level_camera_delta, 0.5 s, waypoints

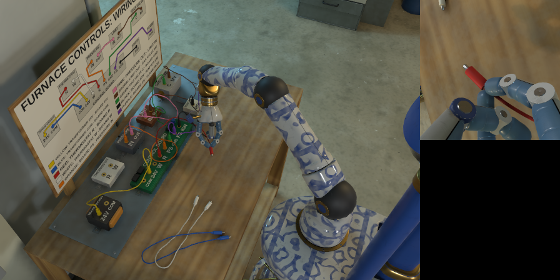R 9 1153 923, 3 84 -54, -18 54 82, 12, tips 0 29 103, 7 -1 141, -6 -2 140. Base. Camera 2071, 1 77 63, 100 -1 0

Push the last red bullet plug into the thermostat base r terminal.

R452321552526477545502t500500499i485499492m515499491
